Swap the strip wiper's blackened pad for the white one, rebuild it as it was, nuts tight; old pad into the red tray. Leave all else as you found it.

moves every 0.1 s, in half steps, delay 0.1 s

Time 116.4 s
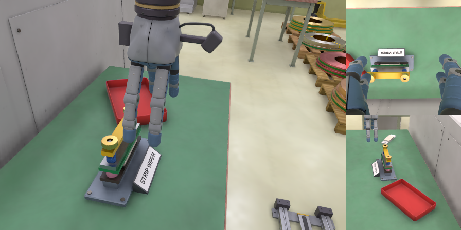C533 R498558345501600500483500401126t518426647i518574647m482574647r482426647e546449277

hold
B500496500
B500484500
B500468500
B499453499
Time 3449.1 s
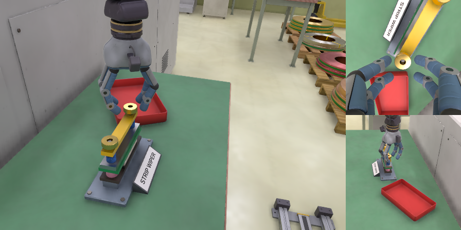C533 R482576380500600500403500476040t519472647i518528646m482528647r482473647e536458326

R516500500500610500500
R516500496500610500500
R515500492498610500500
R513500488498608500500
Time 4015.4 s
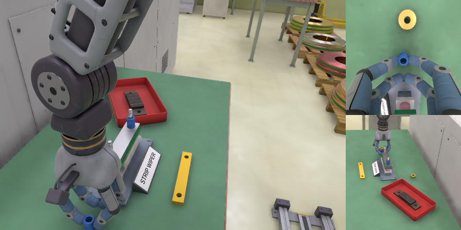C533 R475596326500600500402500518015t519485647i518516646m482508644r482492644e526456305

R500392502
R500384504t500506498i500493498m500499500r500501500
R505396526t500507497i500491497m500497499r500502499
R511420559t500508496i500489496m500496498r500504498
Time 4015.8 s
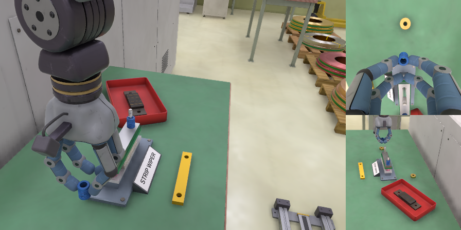C533 R475574328500600500402499518014t519486647i518516646m482508644r482493644e540449300

R517454591t500509496i500487495m500495498r500505498
R518482607t500507497i500489496m500497499r500503499
R517504595t500508497i500487495m500496498r500504498
R512518569t500504498i500492497m500501500r500499500
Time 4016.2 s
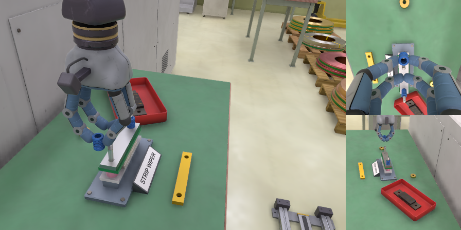C533 R478568345500600500402500518013t519486646i518516646m482507643r482494643e543448305

R506518538t500506498i500490497m500499500r500501500
R504512516t500504499i500493498m500501501r500499501
hold
hold
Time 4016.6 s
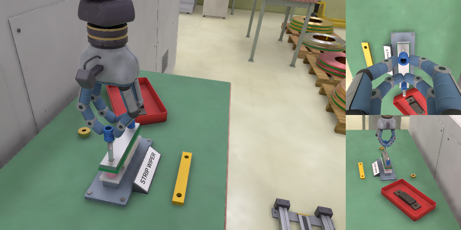C533 R479571352500600500402500518014t519486646i518516646m482508644r482493644e541450310

hold
R498506500
R498512500
R500520500
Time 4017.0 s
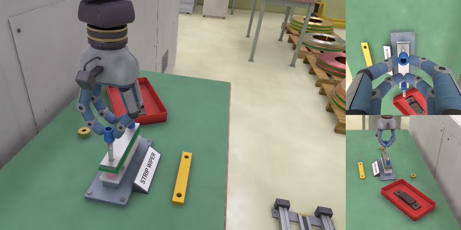C533 R479572352500600500402500518014t519486647i518516646m482508644r482492644e541451310

R502522500
R500524500
R500520500
R500512500
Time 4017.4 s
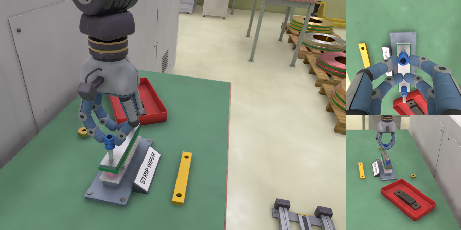C533 R479576352500600500402500518014t519486647i518516646m482508644r482492644e539452311

hold
hold
R500516500
R500530500
R500536500
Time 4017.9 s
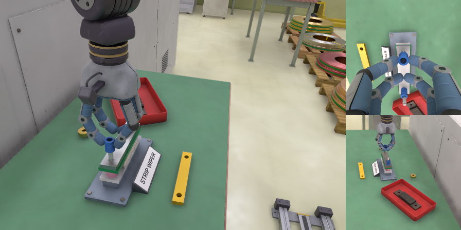C533 R479578352500600500402500518014t519486647i518516646m482508644r482492644e538452312

R500526500
R500514500
hold
hold
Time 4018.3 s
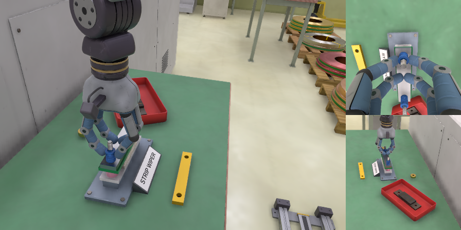C533 R479584352500600500402500518014t519486647i518516646m482508644r482492644e535454314

R500500500t500504499i500495499
Rt500501500i500498500
Rt500499500i500501500
Rm500501500r500499500
Rt500499499m500502500r500498500
